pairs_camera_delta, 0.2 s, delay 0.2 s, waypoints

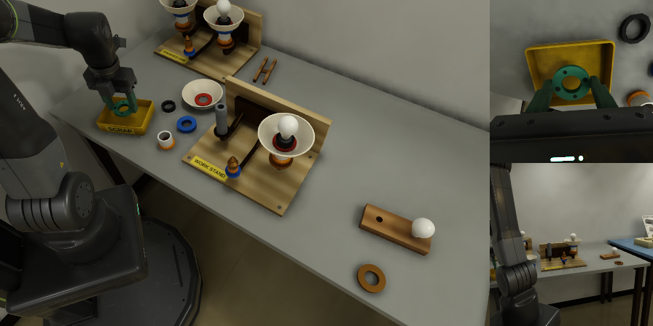R -339 -157 831, -3 56 83, 99 12 -4, 57. Camera 661, 2 -56 -83

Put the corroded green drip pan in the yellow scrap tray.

position x=+0 y=+20 z=+31 rotation rx=+0.1 ry=+0.1 rz=+0.0 grip=+11
